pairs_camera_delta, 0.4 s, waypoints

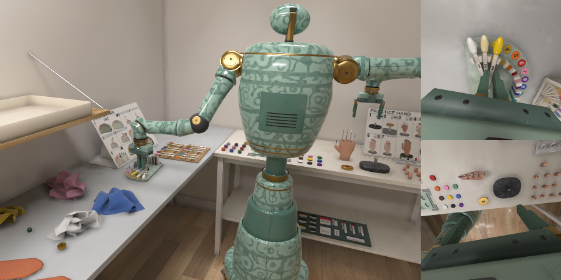R 822 -127 1551, -3 95 32, 97 10 -21, 110. L -340 133 1464, -4 94 33, -89 -18 41, 10. Base. Camera 654, 2 -95 -32

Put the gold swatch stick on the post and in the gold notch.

R: position x=+0 y=+0 z=+0 | L: position x=-1 y=+4 z=+2 rotation rx=-0.1 ry=-0.1 rz=+0.4 grip=+11 | base forward=+0 left=+0 turn_left=+0.0
